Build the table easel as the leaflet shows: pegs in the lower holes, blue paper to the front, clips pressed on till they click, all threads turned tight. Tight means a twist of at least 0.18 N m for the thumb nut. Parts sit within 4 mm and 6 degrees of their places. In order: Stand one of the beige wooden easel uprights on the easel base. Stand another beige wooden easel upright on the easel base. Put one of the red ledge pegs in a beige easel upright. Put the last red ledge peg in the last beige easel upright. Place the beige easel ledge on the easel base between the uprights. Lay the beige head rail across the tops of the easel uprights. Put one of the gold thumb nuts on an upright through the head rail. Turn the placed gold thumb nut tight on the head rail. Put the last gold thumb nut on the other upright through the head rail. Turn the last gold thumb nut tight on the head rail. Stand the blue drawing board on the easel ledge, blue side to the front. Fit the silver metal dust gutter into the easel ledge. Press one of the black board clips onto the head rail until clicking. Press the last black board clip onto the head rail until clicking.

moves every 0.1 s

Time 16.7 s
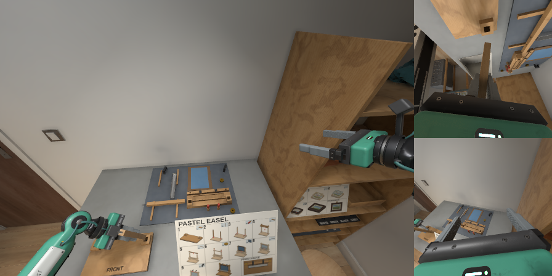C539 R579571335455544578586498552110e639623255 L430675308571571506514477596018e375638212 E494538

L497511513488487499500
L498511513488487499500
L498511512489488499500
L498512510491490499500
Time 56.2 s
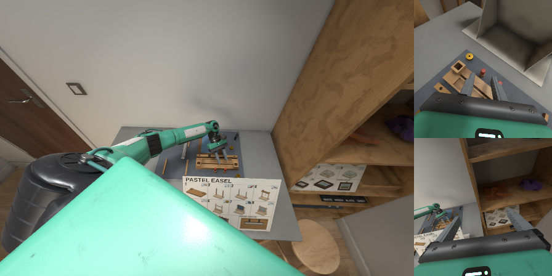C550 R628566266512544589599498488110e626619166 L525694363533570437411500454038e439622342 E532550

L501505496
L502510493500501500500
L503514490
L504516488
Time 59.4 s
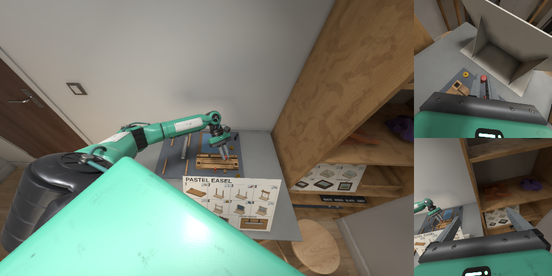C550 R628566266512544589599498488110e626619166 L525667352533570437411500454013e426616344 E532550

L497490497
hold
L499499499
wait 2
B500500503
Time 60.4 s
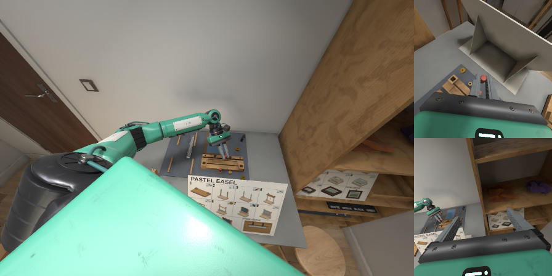C550 R628566266512544589599498488110e626619166 L525665352532570437411500454013e424615345 E532550

B499501563
B499500569
B499501572
B499501572
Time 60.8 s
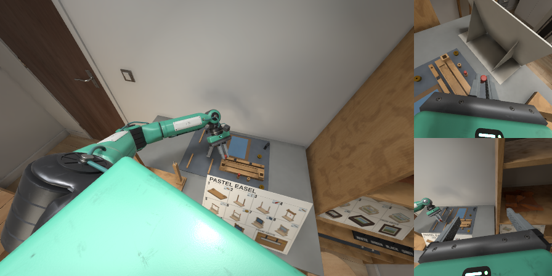C550 R628566266512544589599498488110e626619166 L525665352533570437411500454013e424615344 E532550

B499501570
B499500563
B500500554
B500501542
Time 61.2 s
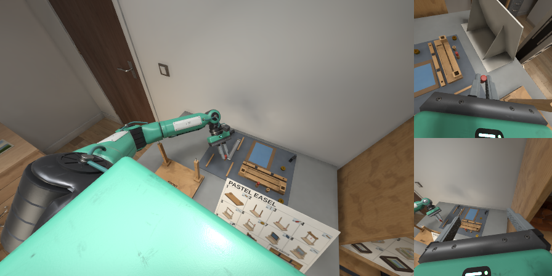C550 R628566266512544589599497488110e626619166 L525665352533570437411500454013e425615344 E532550

B500501529
B500500515
hold
hold
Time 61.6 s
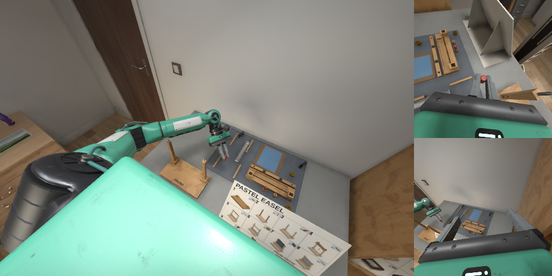C550 R628566266512544589599497488110e626619166 L525665352533570437411500454013e425615344 E532550

hold
hold
hold
L497495498
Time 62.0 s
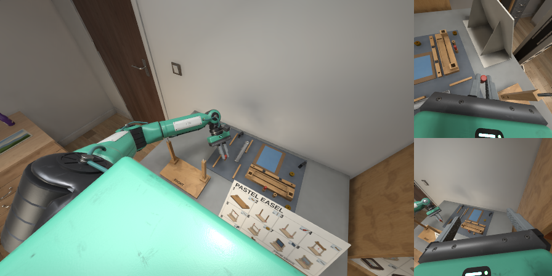C550 R628566266512544589599498488110e626619166 L525665352533570437411500454013e425615344 E532550

L495489496501500499500
L491481493503500497500
L488475489504500494500
L484472487507500491500
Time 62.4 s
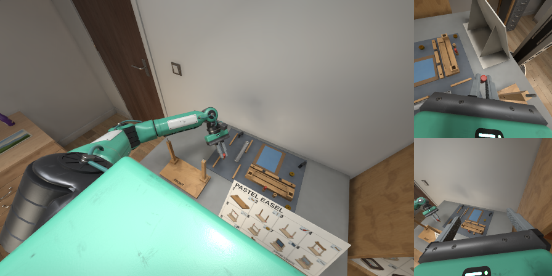C550 R628566266512544589599498488110e626619166 L521658350536571439411506454013e417612344 E532550

L481471485510501489500
L478474483511501488500
L476479481512501488500
L475486479513500488500
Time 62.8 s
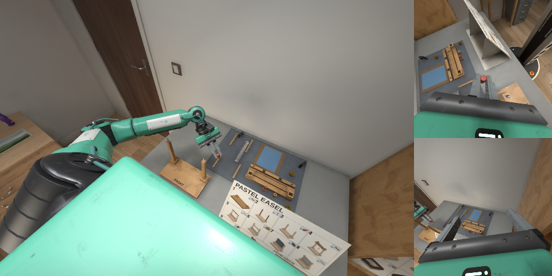C550 R628566266512544589599498488110e626619166 L513647343548573451414528458013e399605338 E532550

L474491479514501488500
L473499479514501488500
L473505479514501489500
L474512481514501490500
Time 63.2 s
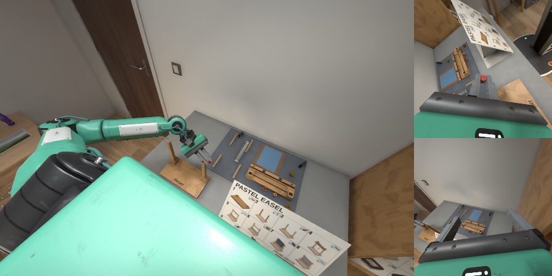C550 R628566266512544589599498488110e626619166 L502647334560572466420551467013e380592329 E532550

L476518483515501490500
L479524485516500491500
L482528488516500491500
L485531491516500492500
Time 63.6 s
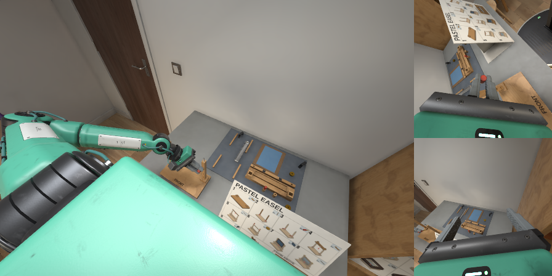C550 R628566267512544589599498488110e627619167 L493656328570569482429568481013e370581323 E532550

L487533493516500492500
L490535496517499493500
L492536498517499494500
L495536499517499494500
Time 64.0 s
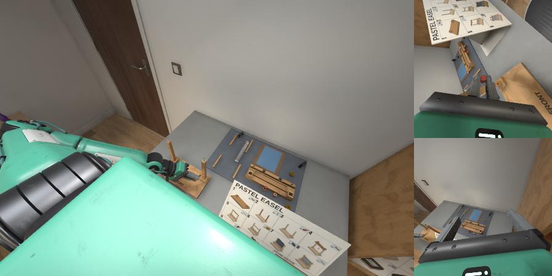C550 R628566267512544589599498488110e627619166 L488672326578563500437578499013e368586317 E532550

L496537501517499494500
L497538503518499495500
L499537505518498496500
L501535506517498497500
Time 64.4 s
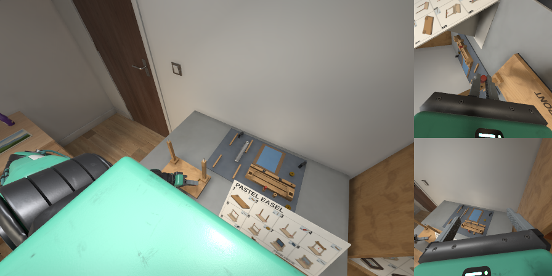C550 R628566267512544589599498488110e627619167 L488688327582554516444580519013e369604301 E532550

L502533507516498498500
L504527509513498498500
L504519509509498498500e512521489
L503510507505499499500e508512497
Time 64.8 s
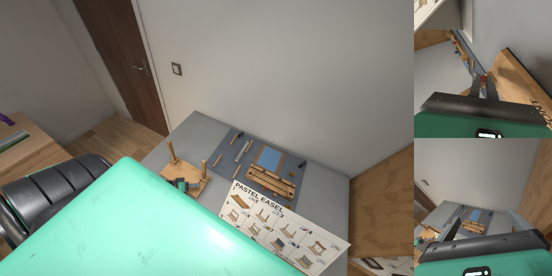C550 R628566267512544589599498488110e627619167 L489700331584547528446577533013e374617292 E532550

L502504505502499500500e505506500
L501501502
hold
hold
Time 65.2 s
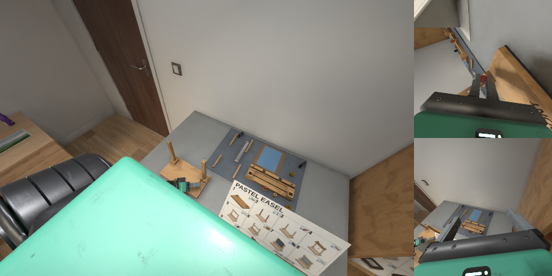C550 R628566267512544589599498488110e627619167 L490701333583546530445577534013e375619292 E532550

hold
L501499502
L502498503501500500500
L502498503
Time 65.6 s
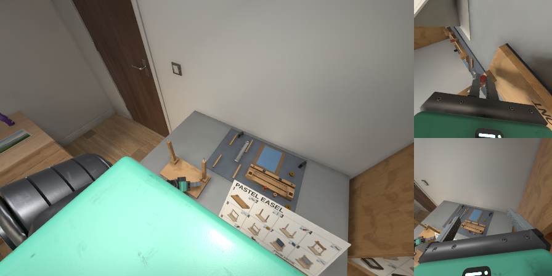C550 R628566267512544589599498488110e627619167 L491701333583546530445576534013e375619292 E532550

L502498503
L502499503
L502499503
L502499503
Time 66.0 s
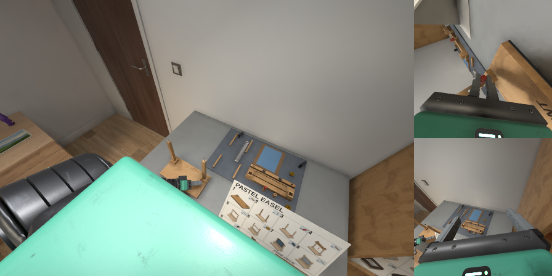C550 R628566267512544589599498488110e627619167 L492701335583546530445576534013e376619293 E532550

L503499504
L503500504
L502499503
hold
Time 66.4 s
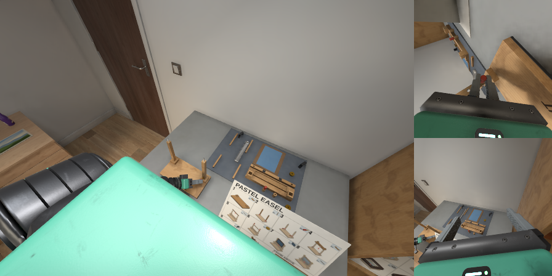C550 R628566267512544589599498488110e627619167 L493701337583546530445576534013e377620294 E532550

hold
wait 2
L501499502
L502499505
L504499507
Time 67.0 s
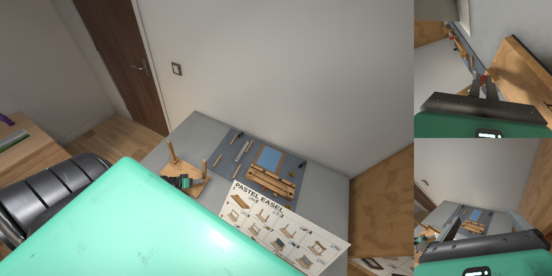C550 R628566267512544589599498488110e627619167 L493701338583546530445576534013e378620295 E532550

L505499508
L504500506
L502500504
hold
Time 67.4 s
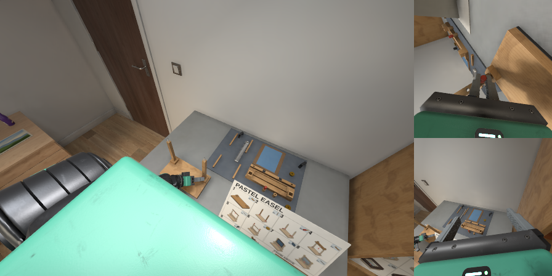C550 R628566267512544589599498488110e627619167 L495701340584546530445576534013e379621298 E532550

L500499501
hold
hold
L500499501501500500523
hold
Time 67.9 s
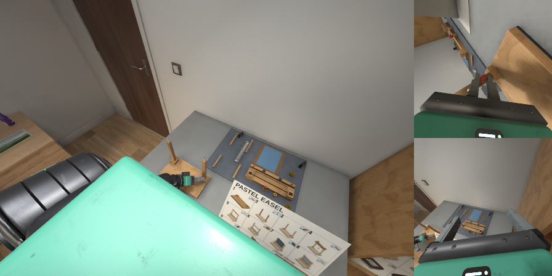C550 R628566267512544589599498488110e627619167 L495701341583546530445576535027e379620298 E532550

hold
hold
L498500499
L496498498
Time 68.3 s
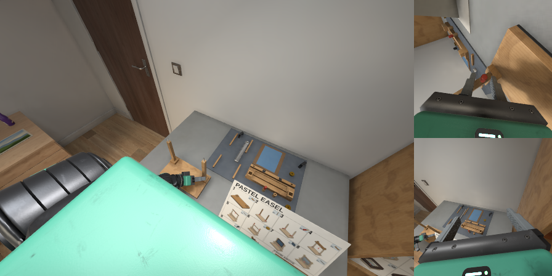C550 R628566267512544589599498488110e627619167 L495700341583546530445576535035e379620298 E532550

L491495496
L486491494
L482485492498500500500
L482477492496501500500
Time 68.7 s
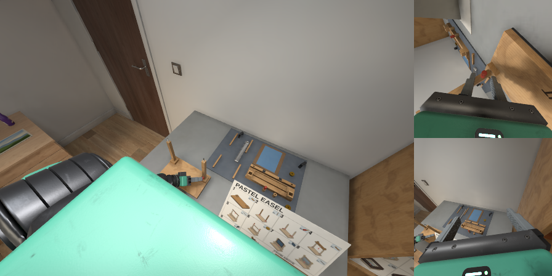C550 R628566267512544589599498488110e627619167 L490697339583547530445576534036e374615297 E532550

L486468492493501501500
L492459494489501502500
L499453495486502502500
L507450496485502503500
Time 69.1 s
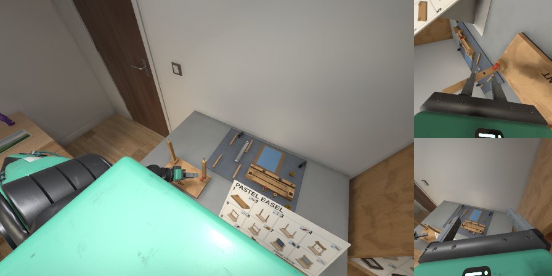C550 R628566267512544589599497488110e627619167 L486680336583553520444579523036e367599304 E532550

L515450497485502503500
L521452498485501503500
L528456500485501504500
L534461500485501505500
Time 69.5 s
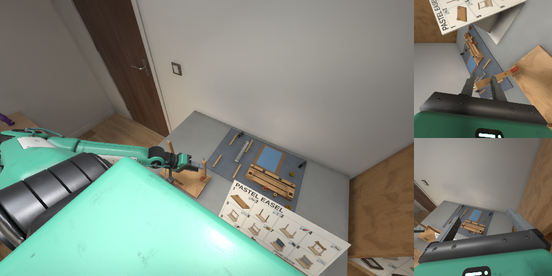C550 R628566267512544589599498488110e627619167 L493662336580560508440579508036e368589315 E532550

L540467501485501505500
L545473501485501505500
L548479502485500506500
L550486503485500506500
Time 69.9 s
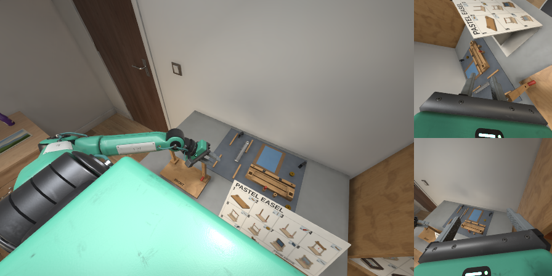C550 R628566267512544589599497488110e627619167 L514648337574567491432573489036e383606322 E532550

L551492503485500507500
L552498502486500508500
L552503502486500508500
L550509502486500508500
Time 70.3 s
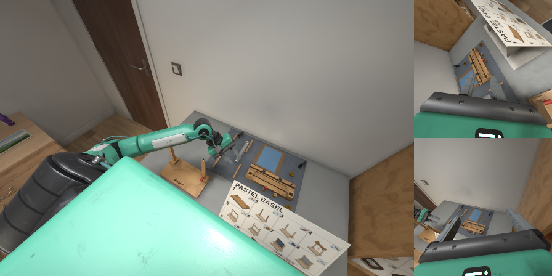C550 R628566266512544589599498488110e626619166 L536647338566571475425561474036e410622332 E532550

L548514502487499508500
L547519501488499509500
L544525500488499509500
L541530500487499510500
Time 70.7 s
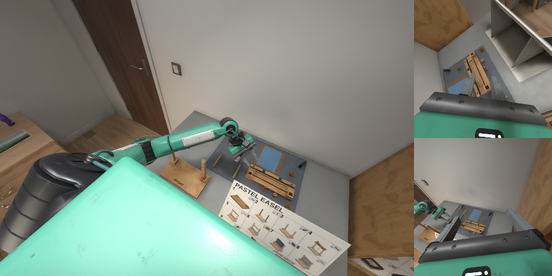C550 R628566266512544589599498488110e626619166 L557656339556573461418544464036e437628336 E532550

L536535499488499510500
L532539498489499510500
L526544496489499511500
L521546495489499511500
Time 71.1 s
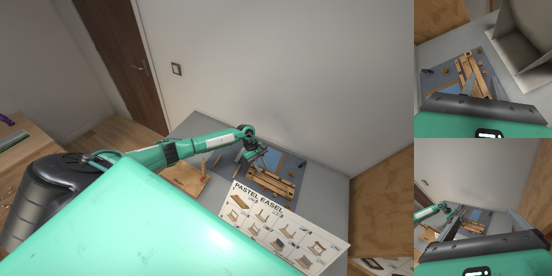C550 R628566266512544589599498488110e626619166 L572673338544573448413522457036e459629335 E532550

L515546495490499511500
L510542495492499510500
L505533496494499508500
L501522497496500505500
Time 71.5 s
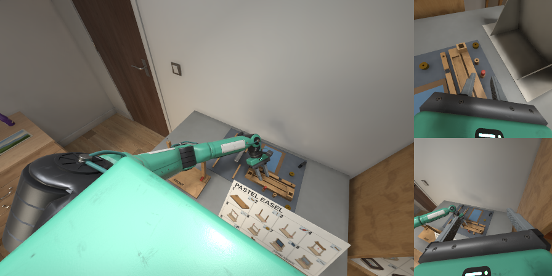C550 R628566266512544589599498488110e626619166 L577691336534571438411503454036e476629331 E532550

L499512498498500503500
hold
hold
hold
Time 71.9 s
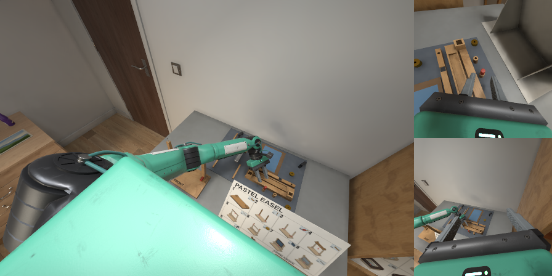C550 R628566266512544589599498488110e626619166 L578694335532570437411500454036e480628330 E532550

hold
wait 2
L498499500
hold
hold
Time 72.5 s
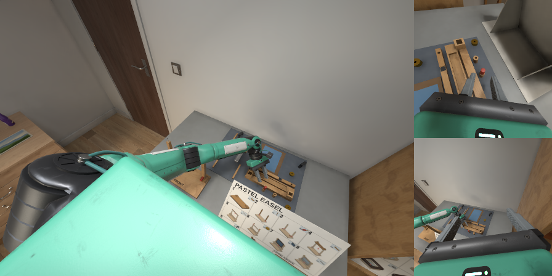C550 R628566266512544589599498488110e626619166 L577694335532571437411500454036e479628330 E532550

hold
L499501498500500500503
L500504496
L502509493
L503513491
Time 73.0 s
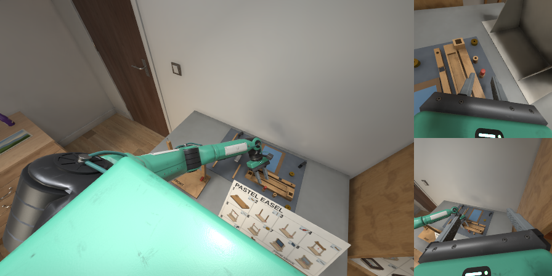C550 R628566266512544589599498488110e626619166 L578696334532571437411500454039e481629329 E532550

L504515489
L504515488
L504512489
L503509491
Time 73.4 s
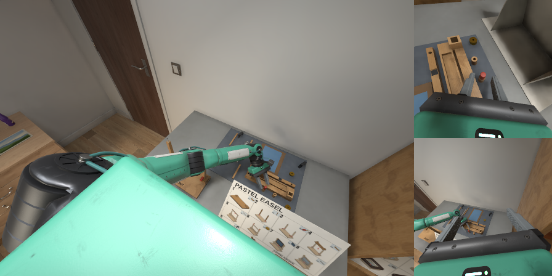C550 R628566266512544589599498488110e626619166 L580702330532571437411500454039e484630326 E532550

L502506494
L500504496
hold
hold
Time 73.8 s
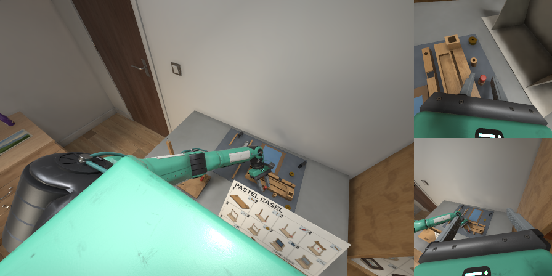C550 R628566266512544589599498488110e626619166 L581705327532571437411500454039e486630324 E532550

hold
L499499499500500500461
hold
hold
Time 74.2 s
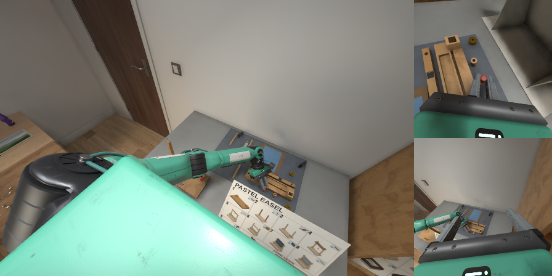C550 R628566266512544589599498488110e626619166 L581705327532571437411500454013e486630324 E532550

hold
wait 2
L498498500
L499496500
L499494500
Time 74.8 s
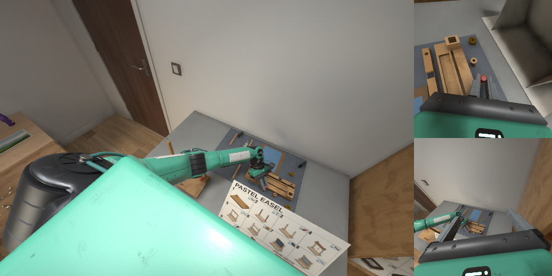C550 R628566266512544589599498488110e626619166 L581705327532571437411500454013e486630325 E532550

L498491500
L498487499e496502500
L499484499
L499479500500500499500
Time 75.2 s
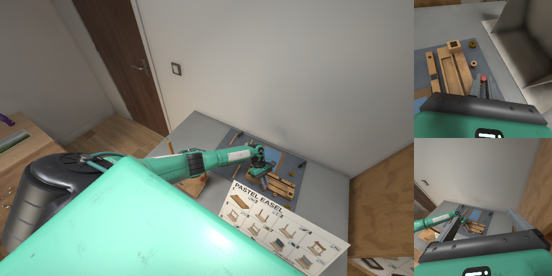C550 R628566266512544589599498488110e626619166 L581700327532571437411500454013e483631325 E532550

L499474500
L499468500502500497500
L498462500504500495500
L497456500505500493500
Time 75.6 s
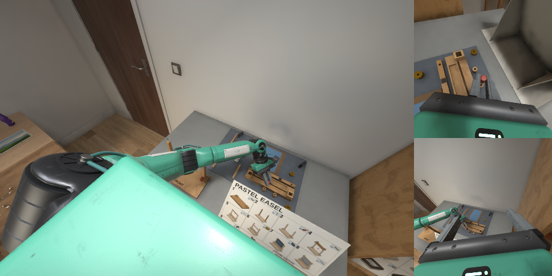C550 R628566266512544589599498488110e626619166 L581687328535572440411505454013e475631329 E532550

L496452501506500492500
L493450502508501491500
L491450502508501491500e476497510
L488451502508501491500e477497509
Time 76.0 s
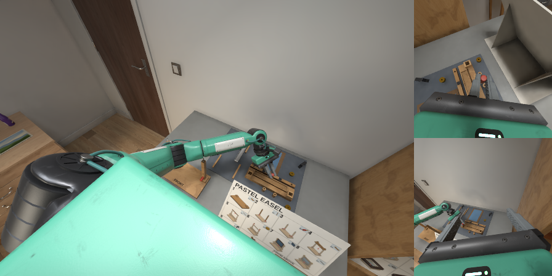C550 R628566266512544589599498488110e626619166 L579666329544573448413521456013e464629334 E532550

L485452502509501491500e475495510
L481452502509501491500e474492511
L478454503509500491500e472492510
L473458503509500491500e470492509
